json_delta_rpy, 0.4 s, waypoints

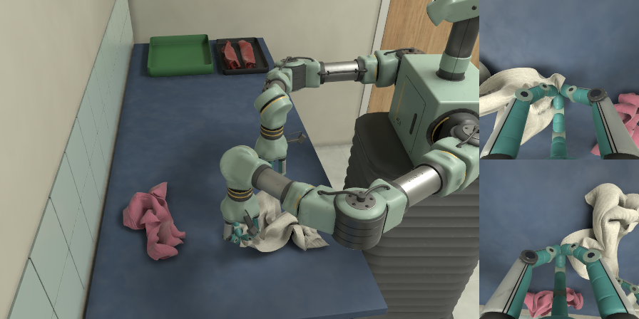R 478 70 109, 0 0 -100, 18 98 0, 1, tips 0 -5 147, 7 6 146, -8 7 147. L 561 256 67, 0 0 -100, 66 75 0, 2, tips 0 10 144, 7 -5 143, -8 -5 143. Base. Camera 559 990 874, 0 -80 -61, -100 0 0

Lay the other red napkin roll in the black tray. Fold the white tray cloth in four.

{"right": {"position": {"x": -1.3, "y": -12.0, "z": 39.5}, "rotation": {"roll": -0.1, "pitch": 0.1, "yaw": 6.8}, "grip": 0.35, "thumb": {"thumb_x": 0.0, "thumb_y": 33.9, "thumb_z": -27.0}, "index": {"index_x": -38.7, "index_y": -24.2, "index_z": -40.7}, "middle": {"middle_x": 38.1, "middle_y": -24.5, "middle_z": -41.2}}, "left": {"position": {"x": -2.3, "y": -10.2, "z": 61.1}, "rotation": {"roll": 0.1, "pitch": 0.0, "yaw": -5.2}, "grip": 0.00, "thumb": {"thumb_x": 0.0, "thumb_y": -13.2, "thumb_z": -7.6}, "index": {"index_x": -16.2, "index_y": 9.8, "index_z": -11.0}, "middle": {"middle_x": 17.1, "middle_y": 10.5, "middle_z": -12.6}}, "base": {"forward": 0.0, "left": -0.1, "turn_left": 0.0}}
